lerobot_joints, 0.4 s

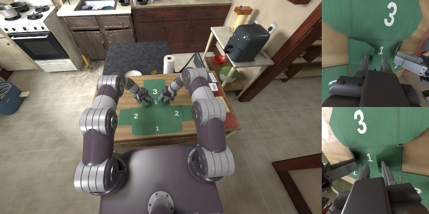R joints 0 61 19 64 47 45 -35, 552 -73 947, 1 52 -86, -2 -86 -52, 36. L joints -6 63 18 61 45 46 -31, 554 28 947, -2 -51 -86, -2 -86 51, 36. Torso joints 849. Base. Head -6 58. Camera 13 -7 1711, 53 -5 -85, -10 -99 0
{"right_j1.pos": 0.0, "right_j2.pos": 61.3, "right_j3.pos": 19.3, "right_j4.pos": 63.8, "right_j5.pos": 46.5, "right_j6.pos": 45.3, "right_j7.pos": -34.9, "right_grip.pos": 39, "left_j1.pos": -5.5, "left_j2.pos": 63.3, "left_j3.pos": 17.9, "left_j4.pos": 61.0, "left_j5.pos": 45.4, "left_j6.pos": 45.5, "left_j7.pos": -30.5, "left_grip.pos": 38, "t1.pos": 849.3, "forward.pos": 0.0, "left.pos": 0.0, "turn_left.pos": 0.0, "pan.pos": -5.9, "tilt.pos": 57.9}

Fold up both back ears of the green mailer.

{"right_j1.pos": -1.6, "right_j2.pos": 57.2, "right_j3.pos": 17.9, "right_j4.pos": 67.8, "right_j5.pos": 35.2, "right_j6.pos": 41.7, "right_j7.pos": -24.4, "right_grip.pos": 39, "left_j1.pos": -7.0, "left_j2.pos": 59.3, "left_j3.pos": 16.6, "left_j4.pos": 64.9, "left_j5.pos": 33.9, "left_j6.pos": 42.4, "left_j7.pos": -20.3, "left_grip.pos": 38, "t1.pos": 849.4, "forward.pos": 0.1, "left.pos": 0.2, "turn_left.pos": 0.0, "pan.pos": -5.9, "tilt.pos": 57.9}
